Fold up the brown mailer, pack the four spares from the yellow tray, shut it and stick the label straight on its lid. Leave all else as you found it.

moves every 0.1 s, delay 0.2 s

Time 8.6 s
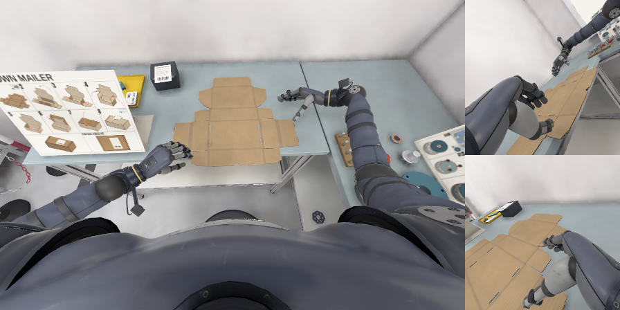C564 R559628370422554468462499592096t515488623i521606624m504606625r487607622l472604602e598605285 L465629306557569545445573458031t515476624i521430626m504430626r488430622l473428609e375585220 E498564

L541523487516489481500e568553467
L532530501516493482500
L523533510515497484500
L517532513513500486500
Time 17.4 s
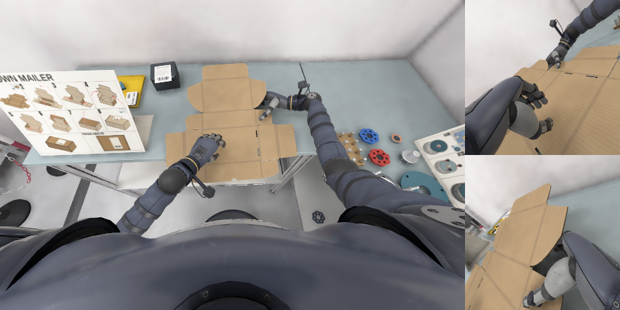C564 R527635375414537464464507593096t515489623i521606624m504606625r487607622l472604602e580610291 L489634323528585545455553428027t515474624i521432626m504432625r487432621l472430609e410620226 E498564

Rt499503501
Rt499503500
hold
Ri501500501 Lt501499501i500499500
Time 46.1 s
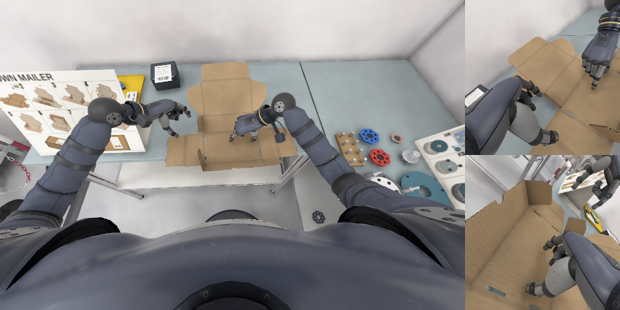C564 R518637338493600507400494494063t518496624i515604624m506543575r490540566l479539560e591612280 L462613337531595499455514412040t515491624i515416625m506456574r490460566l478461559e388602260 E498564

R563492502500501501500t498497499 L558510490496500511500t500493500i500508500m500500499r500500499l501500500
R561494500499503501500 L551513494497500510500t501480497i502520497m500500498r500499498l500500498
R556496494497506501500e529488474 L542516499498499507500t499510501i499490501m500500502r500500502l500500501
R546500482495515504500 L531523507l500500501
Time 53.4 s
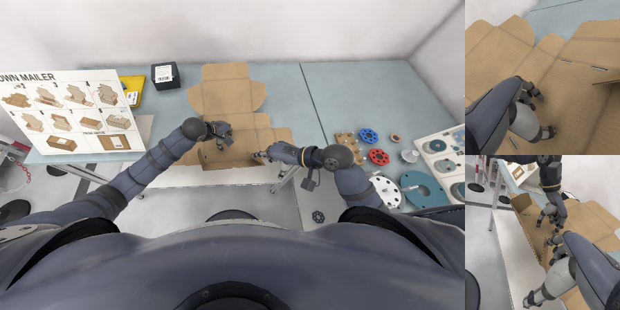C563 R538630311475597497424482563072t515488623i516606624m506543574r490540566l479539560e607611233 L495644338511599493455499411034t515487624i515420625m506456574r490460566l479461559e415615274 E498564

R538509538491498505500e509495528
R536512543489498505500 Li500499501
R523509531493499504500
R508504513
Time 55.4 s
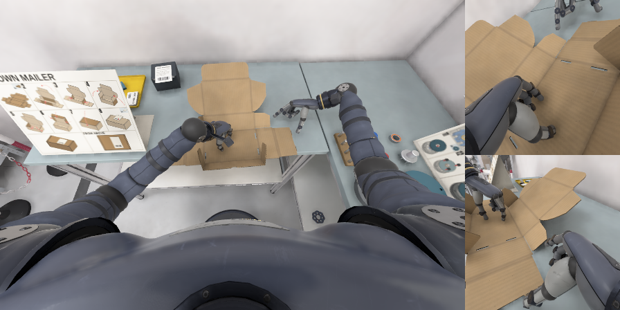C563 R556641364456579456423492563072t515488623i515606623m506543574r490540566l479539560e595601293 L495644337512599494455500411034t515487625i515420625m506456574r490460566l479461559e415615273 E498564

R485495490 Li500495500
R492489481502501499500
R495487478504501497500 Li499495500
R492492472510502494500
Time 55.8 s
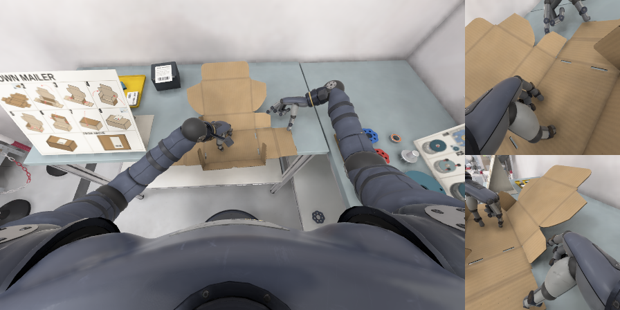C563 R549638359457580458423492564072t515488623i514606623m506543574r490540566l479539560e594604290 L495644338511599493455499411034t515487625i515420625m506456574r490460566l479461559e415615273 E498564

R487497467517502491500 Lt504490499
R480501466521502489500i501499500
R472501472521502489500
R466501487517502492500i502500500 Li500494500
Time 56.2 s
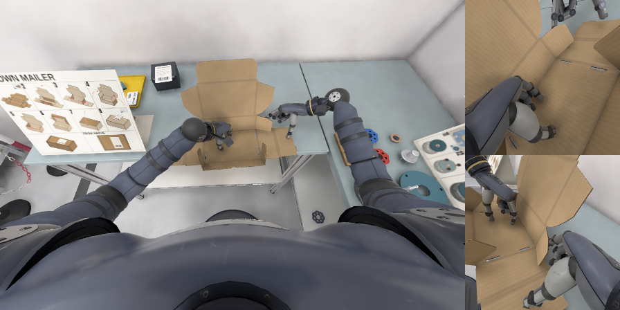C563 R544636347467592480424487564072t515488623i514605623m506543574r490540566l479539560e603610270 L495644338512599494455500411034t515487624i515420625m506456574r490460566l479461559e415615273 E498564

R465502502511501495500i503501500e483512497
R470502514i503501500
R477502522i502499501 Lt504491500
R485502525i501497501
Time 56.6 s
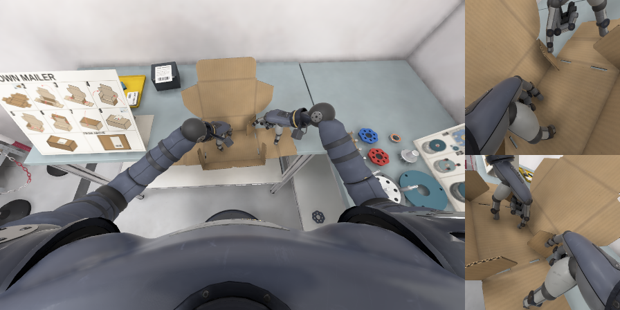C563 R531636346476597498425482563071t515488623i516604624m506543574r490540566l479539560e598615267 L495644338512599494455500411033t515486624i515419625m506456574r490460566l479461559e415615273 E498564

R489502524500500500500i501496501
R492504521i500496501
R494505516i500497501 Lt504491500
R497504510i499498501 Lt504492500i499495501
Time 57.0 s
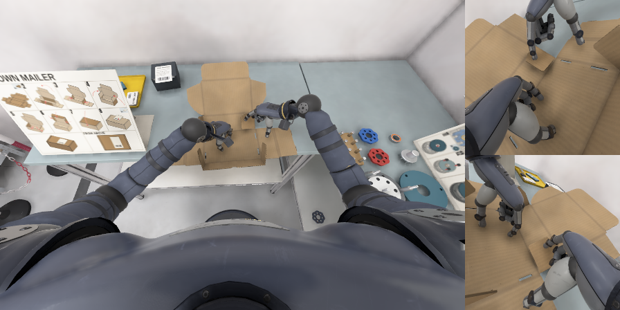C563 R525637355476597498424482563068t515488623i517598625m506543574r490540566l479539560e592615275 L495644338512599494455500411034t515487624i515419625m506456574r490460566l479461559e415615273 E498564

R500502504i499498500
R505496500i499499500
R512490496i499499500
R523486494 Li499494500
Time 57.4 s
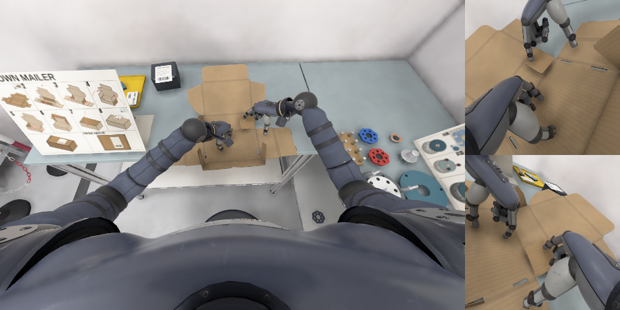C563 R526635355475597498424482563067t515488623i516596626m506543574r490540566l479539560e592615276 L495644338512599494455500411034t515487624i515420626m506456574r490460566l479461559e415615273 E498564

R532486494
R534491498497499502500i499506499
R532496503494499503500i500509498
R527498505i500508498 Li499493499
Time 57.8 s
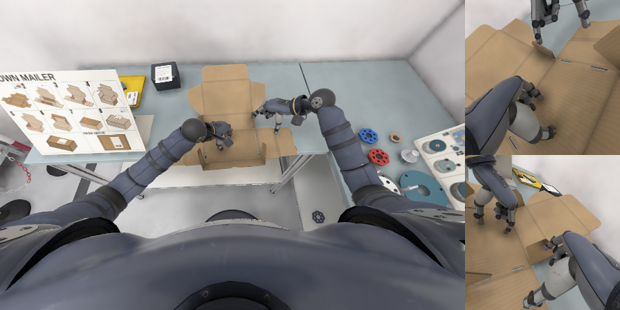C563 R537630352475597497424482563068t515488623i515597626m506543574r490540566l479539560e600611273 L495644338512599494455500411034t515487624i515420626m506456574r490460566l479461559e415615273 E498564

R521498505
R511500504i500502499
Lt504492501i500497500
hold
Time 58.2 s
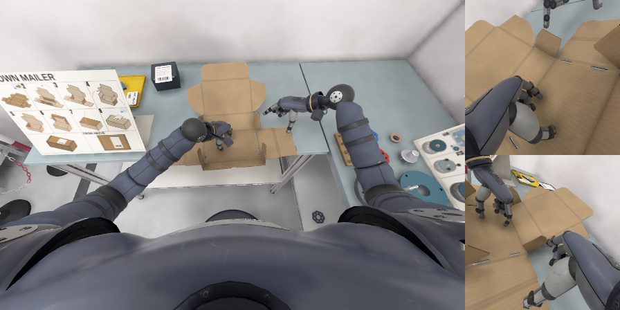C563 R546628353473596493424483563071t515488623i515605624m506543574r490540566l479539560e604608272 L494644338511599494455499411036t515487624i514416625m506456574r490460566l479461559e415615273 E498564

Li501499501
hold
Li500501501
R501502502 Li500501500
R501503502 Lt503491500i500502500
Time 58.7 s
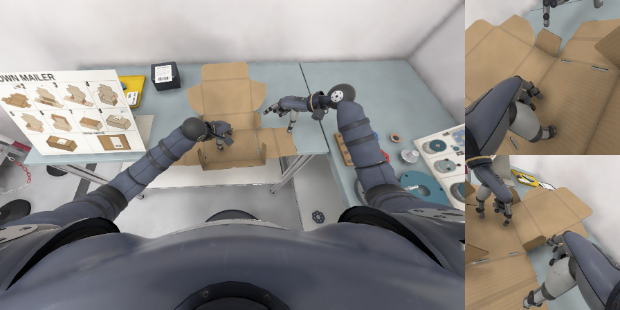C563 R546628353473596493424483563072t515488623i515605623m506543574r490540566l479539560e604608272 L495644338511599493455499411036t516488625i515416626m506456574r490460566l479461559e415615273 E498564

Li501503500
Lt503491499
Li501504500
hold
Lt502490499i500505500
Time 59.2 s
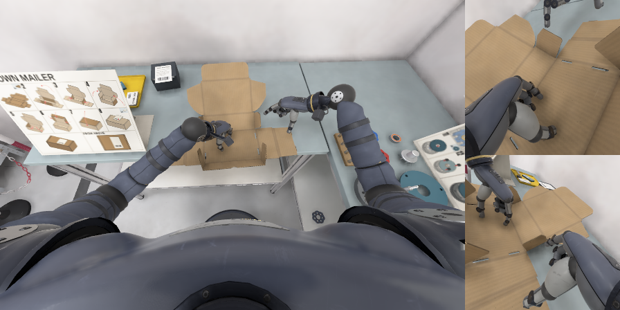C563 R546629353473596493424483563072t515488623i515605623m506543574r490540566l479539560e604608272 L495644338511599494455499411037t516488625i515416626m506456574r490460566l479461559e415615273 E498564

Li501505500
Li501506500
Lt502489500
Li501507500
Lt502488500
Li501508500
hold
Lt502487500
Li501509499
hold
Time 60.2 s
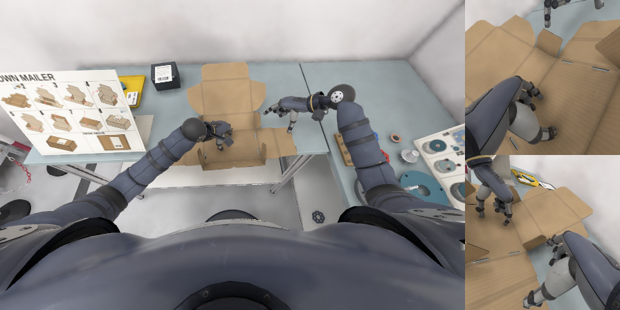C563 R546629353473596493424483563072t515488623i515605623m506543574r490540566l479539560e604608272 L495644338512599494455500411037t516489624i515418625m506456574r490460566l479461559e415615273 E498564

hold
Lt502488500i500502500
Li500500501
Li500499501
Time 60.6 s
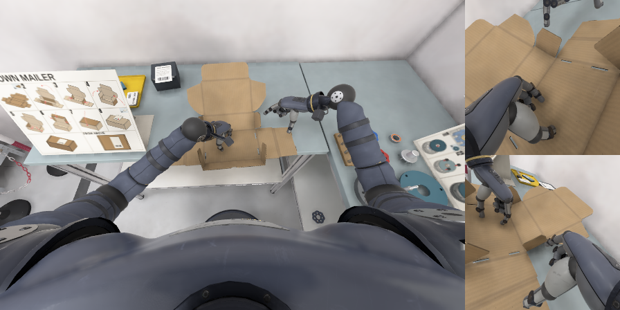C563 R546629353473596493424483563072t515488623i515605623m506543574r490540566l479539560e604608272 L495644338511599493455499411031t515487625i516425625m506456574r490460566l479461559e415615273 E498564

Li500497501
Lt502488499i499496500
Li499495500
Li499494500
Li499494500
Li499493501
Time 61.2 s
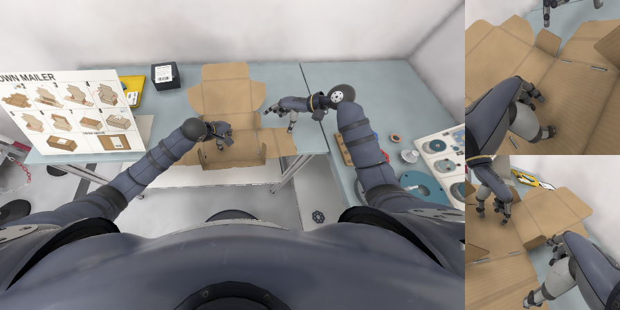C563 R546629353473596493424483563072t515488623i515605623m506543574r490540566l479539560e604608272 L495644337511599493455499411031t514486624i515423625m506456574r490460566l479461559e415615273 E498564

Li500492501
Lt503490500i500492501
Li500491501
Lt503491500i500490501
Li499490500
hold
Li499489500
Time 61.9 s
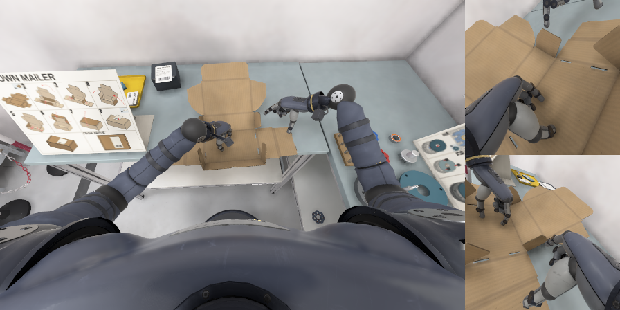C563 R546629353473596493424483563072t515488623i515605623m506543574r490540566l479539560e604608272 L495644338512599494455500411032t515486625i515422626m506456574r490460566l479461559e415615273 E498564

hold
Lt503491499i500495500
Lt503492499
Li500496500
hold
Li500497500
hold
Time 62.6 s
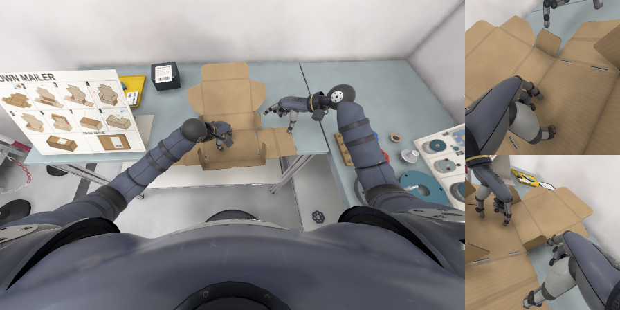C563 R546629353473596493424483563072t515488623i515605623m506543574r490540566l479539560e604608272 L495644338512599494455500411035t515487624i515417625m506456574r490460566l479461559e415615273 E498564

Lt503492500
Li500498500
Lt503491501
hold
Li500499500
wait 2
Li500499500
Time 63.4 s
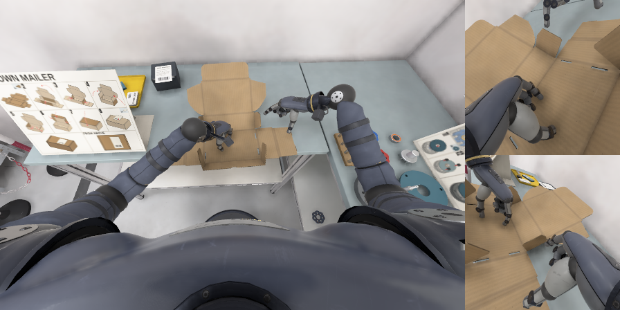C563 R546629353473596493424483563072t515488623i515605623m506543574r490540566l479539560e604608272 L495644338511599493455499411035t515487625i515418625m506456574r490460566l479461559e415615273 E498564

Li500500501
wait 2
Li499500500
hold
Li500500499
hold
Lt503491499i501501500
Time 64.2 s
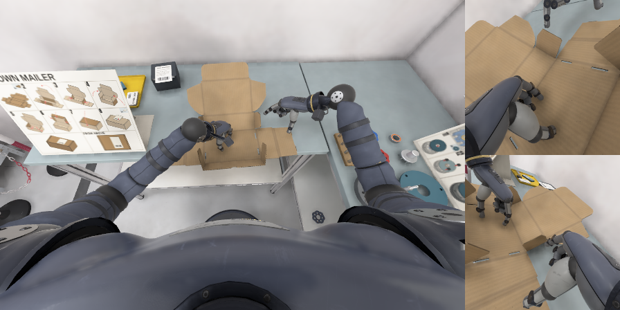C563 R546629353473596493424483563072t515488623i515605623m506543574r490540566l479539560e604608272 L495644338512599494455500411035t515488625i515418626m506456574r490460566l479461559e415615273 E498564

Li500502500
hold
hold
hold
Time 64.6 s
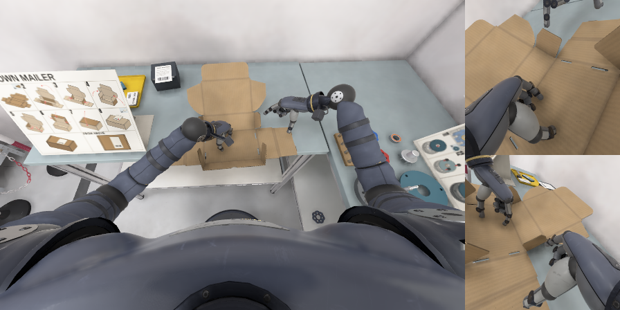C563 R546629353473596493424483563072t515488623i515605623m506543574r490540566l479539560e604608272 L495644338512599494455500411036t515488624i515418625m506456574r490460566l479461559e415615273 E498564

hold
Lt502490500i500502501
Li500503501
hold
Lt503489500
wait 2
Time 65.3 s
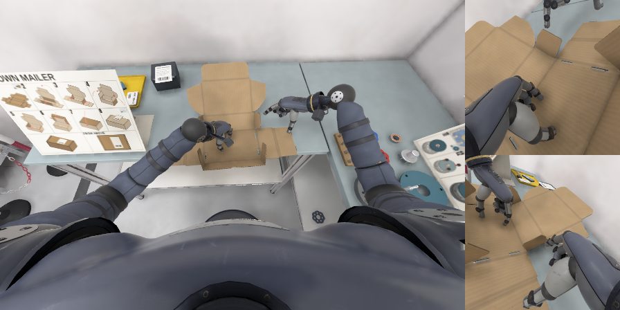C563 R546629353473596493424483563072t515488623i515605623m506543574r490540566l479539560e604608272 L495644338512599494455500411035t515488624i515419626m506456574r490460566l479461559e415615273 E498564

Lt503488500
Li501503500
hold
Li501503499
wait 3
Lt502488500
hold
Li499502501
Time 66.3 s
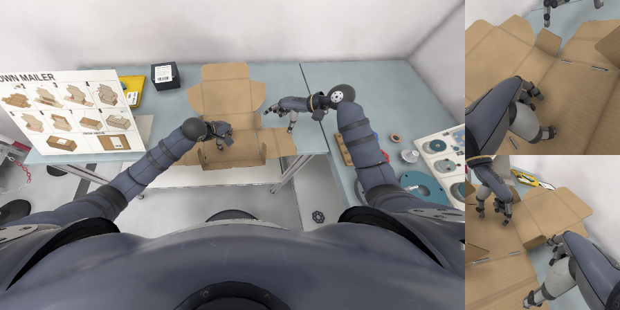C563 R546629353473596493424483563072t515488623i515605623m506543574r490540566l479539560e604608272 L495644338511599493455499411034t515487625i515419625m506456574r490460566l479461559e415615273 E498564

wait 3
Lt503488499
hold
hold
Li500501500
hold
hold
Li500501499
hold
hold
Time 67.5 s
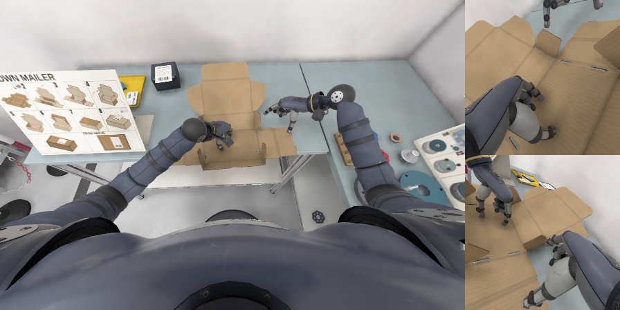C563 R546629353473596493424483563072t515488623i515605623m506543574r490540566l479539560e604608272 L495644338512599494455500411034t515487624i515420625m506456574r490460566l479461559e415615273 E498564

Li500501500
hold
hold
Li500501501
Lt503489499
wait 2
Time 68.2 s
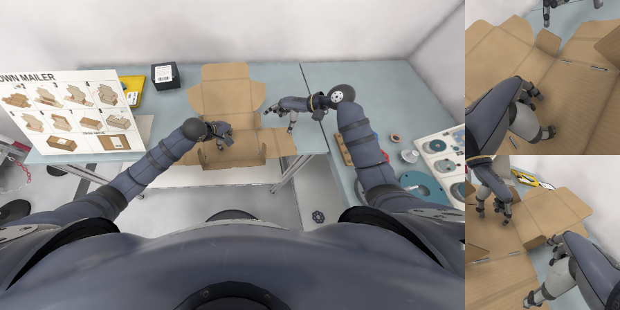C563 R546629353473596493424483563072t515488623i515605623m506543574r490540566l479539560e604608272 L495644338512599494455500411034t515487624i515420625m506456574r490460566l479461559e415615273 E498564

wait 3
Li501500500
R500502504498501501500 Lt504488500
R499502504495503504500 Li500499500
R498501505490507509500
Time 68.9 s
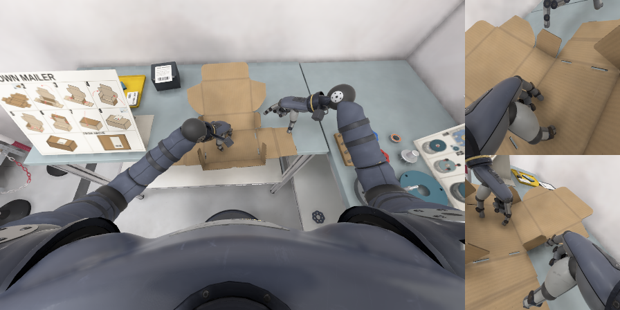C563 R546629353472596492425483565072t515488623i515605623m506543574r490540566l479539560e604609272 L495644338512599494455500411034t515487624i516420625m506456574r490460566l479461559e415615273 E498564

R497501506484512516500
R497501507479515520500
R496501507477516522500 Lt503489500
R495501508477517522500
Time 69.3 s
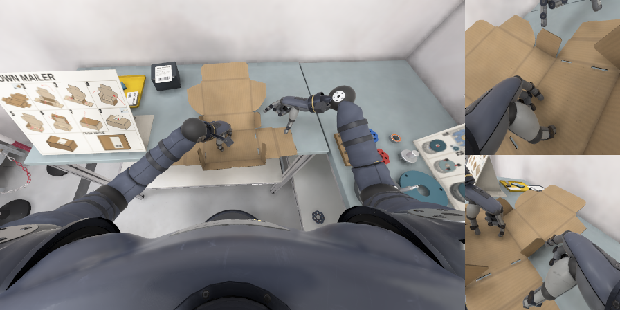C563 R544628354446581476443486581072t515488623i515605623m506543574r490540566l479539560e601611272 L495644338512599494455500411034t515487624i515419625m506456574r490460566l479461559e415615273 E498564

R495501508477517522500e483513493
R495501507477517522500
R495502506477517522500
R495502506477517522500
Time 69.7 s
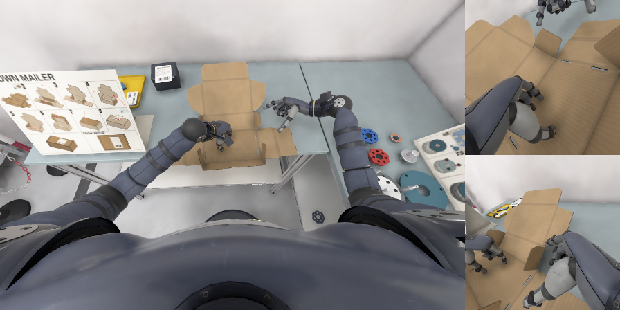C563 R540626356416547472469502595072t515488623i515605623m506543574r490540566l479539560e594616270 L495644338512599494455499411034t515487625i515420625m506456574r490460566l479461559e415615273 E498564

R495502506477517522500
R493502506478516521500
R487502505482513517500
R481503503487509512500 Li500499501
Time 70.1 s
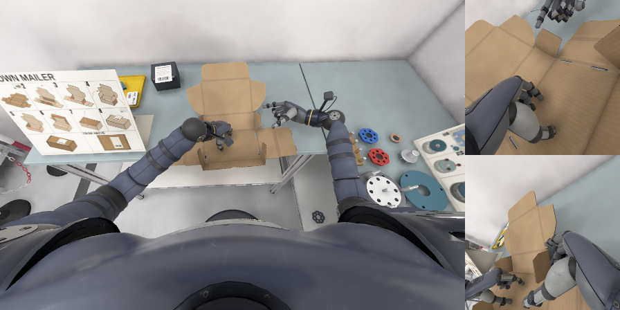C563 R537625357402513483487525596072t515488623i515605623m506543574r490540566l479539560e587621263 L495644338512599494455499411034t515487625i515420625m506456574r490460566l479461559e415615273 E498564

R476506500493505506500
R476507497
R486508493501500501500
R496508489503500500500 Li500498500
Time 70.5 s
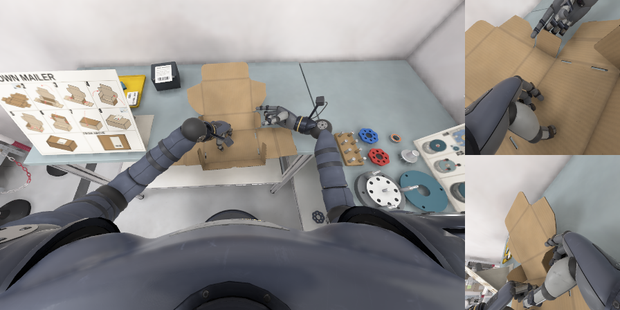C563 R527626356400500491492535593072t515488623i515605623m506543574r490540566l479539560e581624259 L495644338512599494455500411034t515487625i515420626m506456574r490460566l479461559e415615273 E498564

R501504486504500500500 Li499498500
R502501483505500500500 Lt502489499
R502502481504499500500
R502502480502499500500i496498500 Li500497500
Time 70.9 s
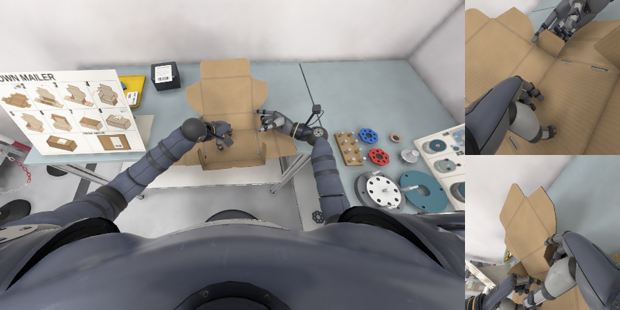C563 R527626349400500492492527596072t515488623i518607623m506543574r490540566l479539560e580626251 L495644338512599494455500411034t515487625i515420626m506456574r490460566l479461559e415615273 E498564

R503503479500499498500 Lt503490499
R503505480501499496500
R503509481504498496500i495500499 Li500498500
R503513484508498497500i495499499 Lt503490500
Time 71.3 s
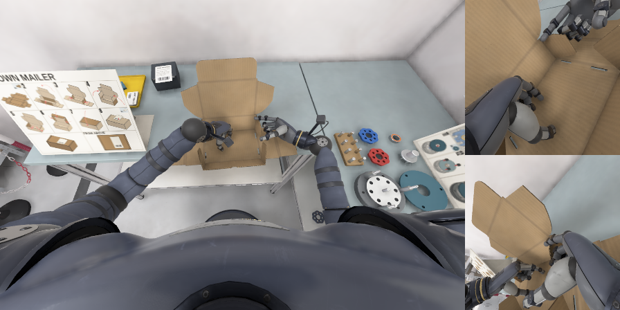C563 R528626340400503491492524597071t515488623i517604624m506543574r490540566l479539560e581625242 L495644338512599494455500411034t515487624i515419626m506456574r490460566l479461559e415615273 E498564

R501515491512499495500i495498500
R501516499513499494500t500502501i496494501 Li500498500
R501515505511499494500t495503501i496492502 Lt503491500
R500514507509499494500t490507502i497488503
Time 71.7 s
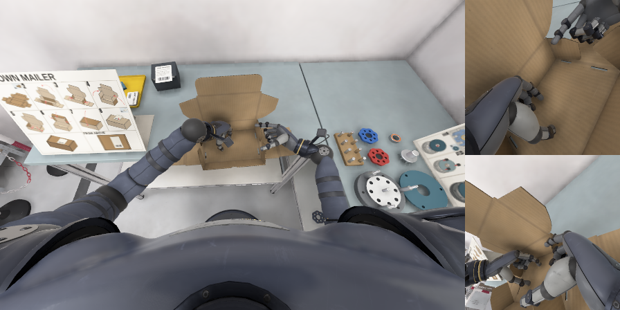C563 R528629335401512491491507599071t526487623i516603624m506543574r490540566l479539560e579626237 L495644338512599494455500411034t515486624i515419625m506456574r490460566l479461559e415615273 E498564

R499513507505500496500t486506502i497489503
R499513505503500497500t485504501i499496501
R498513504t480500501i499501500 Lt503492500
R498513504502499498500t481502501i500499500m500500499r500500499l500500499
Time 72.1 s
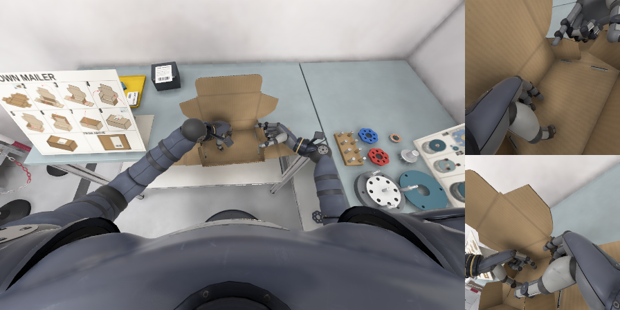C563 R528630337402518492491499600057t534497625i515593627m506543574r490540566l479539560e579626239 L495644338512599494455500411034t515486624i515419625m506456574r490460566l479461559e415615274 E498564

R498512504503500498500t481504501i499496500m500500497r500500497l500500497
R499512504503500498500t481503501i499496500l501500497 Li500499500
R499512504503499498500m500500497r500500497
R499512504503499499500t483495500m500500497r500500497l501501497 Lt503493501
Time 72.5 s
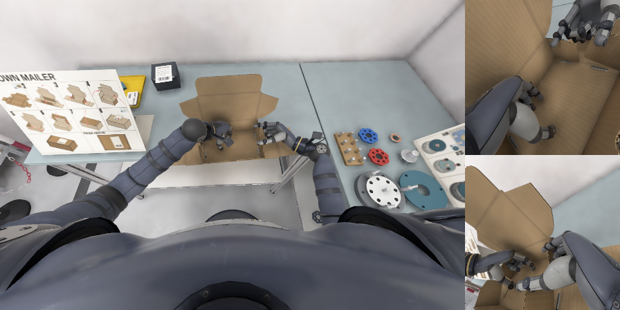C563 R527631339402520493491495600042t532509626i517588628m506543572r490540564l479539557e578626240 L495644338512599494455500411034t515486624i515419625m506456574r490460566l479461559e415615274 E498564

R499513504503500499500
R499513504503500499500i498501499m500500497r500500497 Li499499500
R499513504502500499500m500500497r500501497l500500498 Li499500500
R499513504502499500500
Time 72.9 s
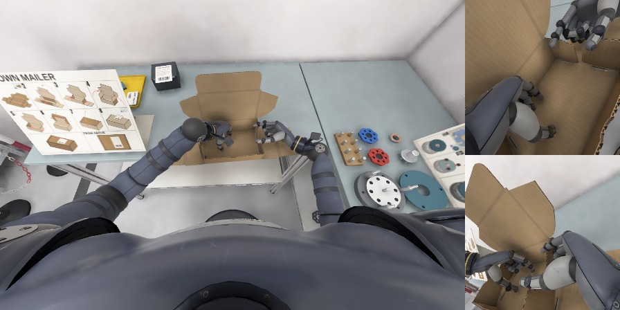C563 R527631340402521494492490599038t532511627i518586628m506543568r490540560l479540554e577627241 L495644338511599493455499411033t515486625i515419625m506456574r490460566l479461559e415615274 E498564

R500513503502499500500t484494499i497501499m500500497r500501497l500500498 Lt503494500
R500513503502500499500e502500500
Ri497500499m500500497r500501498l500501498
Rt486493499i497498499m500501498
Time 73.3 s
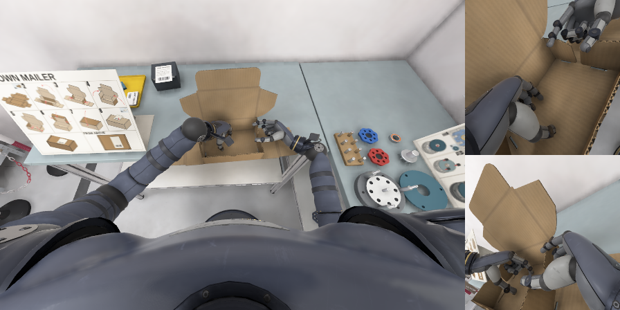C563 R526631341402521495492486599033t530516626i519585627m506543565r490541557l479540552e576627242 L495644338511599493455499411034t515486625i515419625m506456574r490460566l479461559e415615274 E498564

Rt486494499i497496499r500501499l500501499 Lt503494500
Rt487498499i497494499m500501499r500502499 Li500500501
Rt487494499i497498499m500501500r500501500 Lt503495500
Rt488490500i497502500m500500502r500500501l501500501
